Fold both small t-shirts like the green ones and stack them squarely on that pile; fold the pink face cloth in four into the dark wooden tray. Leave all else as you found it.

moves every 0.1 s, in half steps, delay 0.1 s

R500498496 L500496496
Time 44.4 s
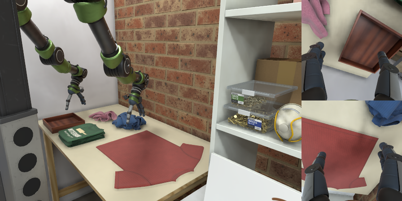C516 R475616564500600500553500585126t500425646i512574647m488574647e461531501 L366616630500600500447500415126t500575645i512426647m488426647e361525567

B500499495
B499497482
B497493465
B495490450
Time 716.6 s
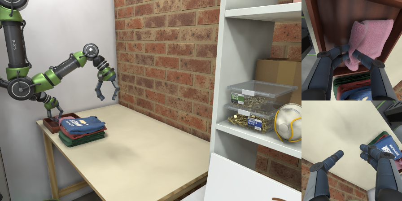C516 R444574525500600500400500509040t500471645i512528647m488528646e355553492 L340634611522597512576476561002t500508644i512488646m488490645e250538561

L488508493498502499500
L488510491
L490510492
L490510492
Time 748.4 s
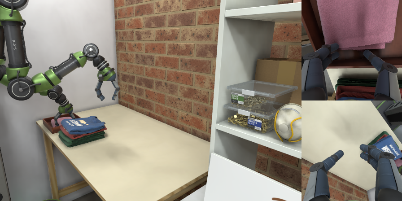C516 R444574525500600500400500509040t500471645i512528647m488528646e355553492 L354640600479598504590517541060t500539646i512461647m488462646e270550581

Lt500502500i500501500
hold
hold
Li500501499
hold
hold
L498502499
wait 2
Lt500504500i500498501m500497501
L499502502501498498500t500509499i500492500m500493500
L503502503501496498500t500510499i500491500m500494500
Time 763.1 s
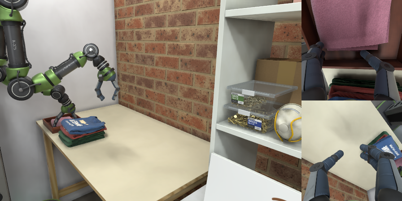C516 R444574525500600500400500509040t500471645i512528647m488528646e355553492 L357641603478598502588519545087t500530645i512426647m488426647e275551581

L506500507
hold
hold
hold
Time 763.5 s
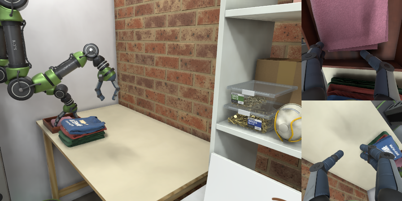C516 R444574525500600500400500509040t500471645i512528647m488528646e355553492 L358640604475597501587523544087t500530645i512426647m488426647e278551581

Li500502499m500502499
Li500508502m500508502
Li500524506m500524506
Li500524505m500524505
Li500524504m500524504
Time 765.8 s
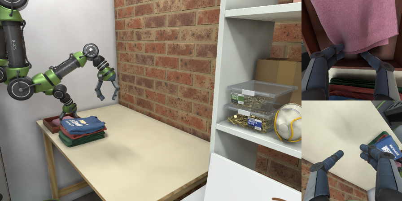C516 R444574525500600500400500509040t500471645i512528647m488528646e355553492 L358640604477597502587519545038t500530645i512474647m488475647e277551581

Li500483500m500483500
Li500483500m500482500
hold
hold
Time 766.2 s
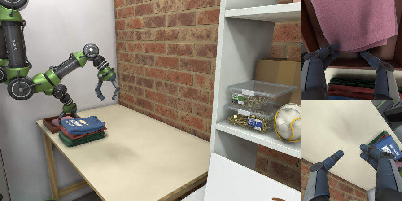C516 R444574525500600500400500509040t500471645i512528647m488528646e355553492 L359640604477597502587519545054t500530645i512460647m488460647e277551581

hold
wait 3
L496504499504500495500
L496504499505500491500
hold
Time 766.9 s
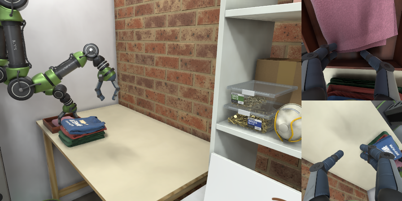C516 R444574525500600500400500509040t500471645i512528647m488528646e355553492 L359640604478598502588519545057t500530645i512457647m488456647e276551581

L496502499502500494500
hold
hold
hold
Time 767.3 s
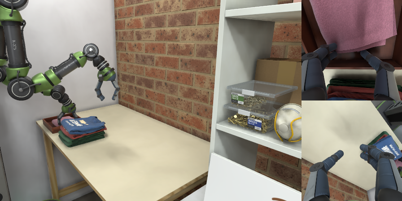C516 R444574525500600500400500509040t500471645i512528647m488528646e355553492 L358641604481598504588515545057t500530645i512457647m488456647e274551581

Li500489500m500490500
Li500486500m500486500
hold
L498502499
hold
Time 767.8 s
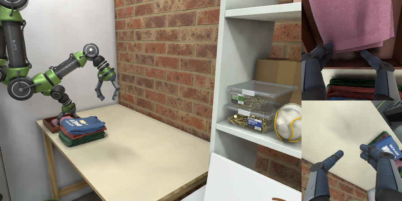C516 R444574525500600500400500509040t500471645i512528647m488528646e355553492 L358641604482598504588515545068t500531645i512445647m488445647e274551581

hold
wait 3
L500500500497500508500
L502498501493500514500
L504496501490500522500
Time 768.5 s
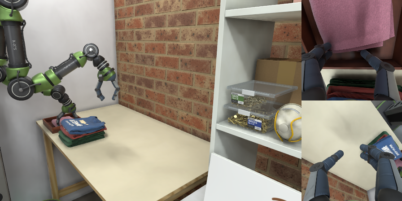C516 R444574525500600500400500509040t500471645i512528647m488528646e355553492 L358641604480598504588516545071t500531645i512443647m488443647e274551581

L503496503487500523500
L503496503487500525500
L503496503487500525500
L504498501488500526500
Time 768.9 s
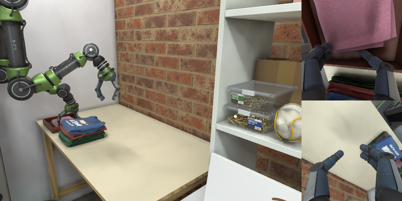C516 R444574525500600500400500509040t500471645i512528647m488528646e355553492 L359640604468595497585530543071t500531645i512443647m488443647e281552581

L504498501489500524500
L502498501491500518500
hold
hold
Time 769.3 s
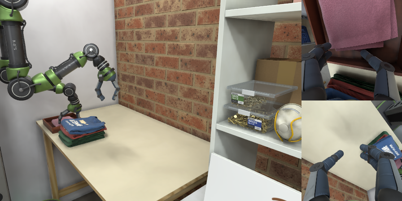C516 R444574525500600500400500509040t500471645i512528647m488528646e355553492 L360639605457590492581542541071t500530645i512443647m488443647e289553583

hold
hold
L498500499500500500500
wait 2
L498500499
hold
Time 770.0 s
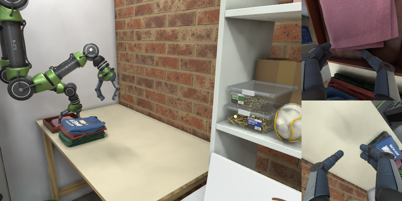C516 R444574525500600500400500509040t500471645i512528647m488528646e355553492 L360639605456590491580543541071t500531645i512443647m488443647e290553583

Li500513500m500513500
Li500523501m500523501
Li500523500m500523500
Li500521499m500521499
Lm500513499
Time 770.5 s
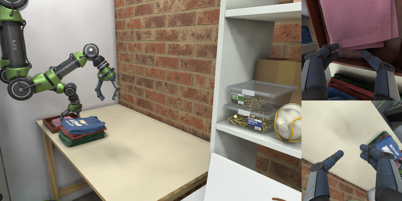C516 R444574525500600500400500509040t500471645i512528647m488528646e355553492 L360639605456590491580543541050t500531646i512464648m488463647e290553583

hold
hold
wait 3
Li500485500
Li500477501
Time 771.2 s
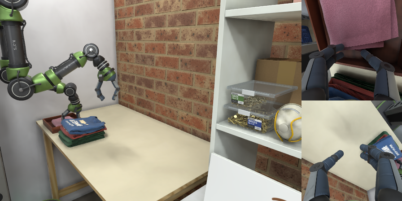C516 R444574525500600500400500509040t500471645i512528647m488528646e355553492 L360639605456590492580543541041t500531646i512474646m488473647e290553583

Li500477501
Li500478499
Li500483499
Li500486499
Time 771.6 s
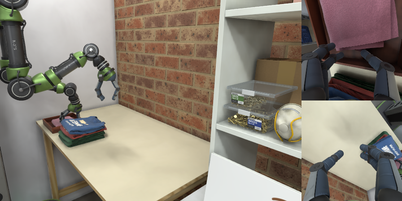C516 R444574525500600500400500509040t500471645i512528647m488528646e355553492 L360639605456590492580543541051t500531646i512452648m488473647e290553583

Li500490499
Li500491499
Li500492499
Li500492499
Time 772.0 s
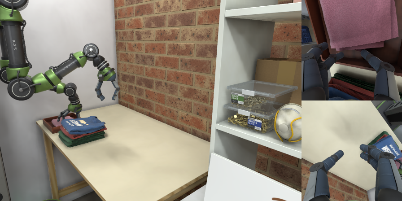C516 R444574525500600500400500509040t500471645i512528647m488528646e355553492 L360639605456590492580543541060t500531646i512435646m488473647e290553583

Li500493499
Li500493499
Li500493498
Li500493498
L498500499501502496500i500494498
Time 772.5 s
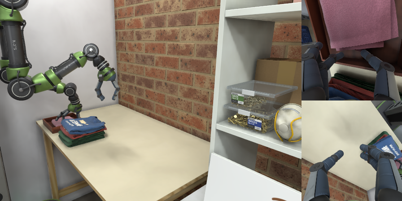C516 R444574525500600500400500509040t500471645i512528647m488528646e355553492 L360639605456590492580543541066t500531645i512423645m488473647e290553583

L496502499504504489500i500496499
L492504499509508482500
L490506498510510478500
L490506498510510478500
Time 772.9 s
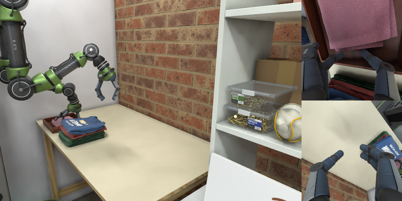C516 R444574525500600500400500509040t500471645i512528647m488528646e355553492 L360639605459591493582540541069t500531646i512417643m488473647e287553582

L492506499510510478500
L494506500509508482500t500501500
L494504498505506487500
hold
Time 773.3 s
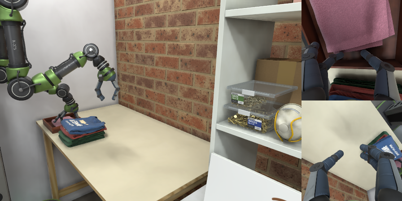C516 R444574525500600500400500509040t500471645i512528647m488528646e355553492 L359640605472596502589526537069t500531645i512417643m488473647e280552581

hold
hold
hold
L498504499502500494500
L496506499504500489500
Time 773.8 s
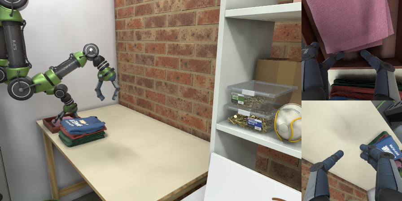C516 R444574525500600500400500509040t500471645i512528647m488528646e355553492 L359640605475597503590522536069t500531645i512417643m488473647e278551581

L494508498508500484500
L494508498508500484500
L494506498505500487500
hold
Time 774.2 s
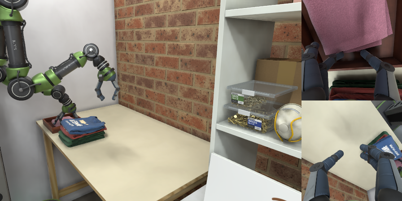C516 R444574525500600500400500509040t500471645i512528647m488528646e355553492 L358641605482598506592515537068t500530645i512417643m488473647e274551580

hold
hold
hold
L500504500
L500504500499500502500
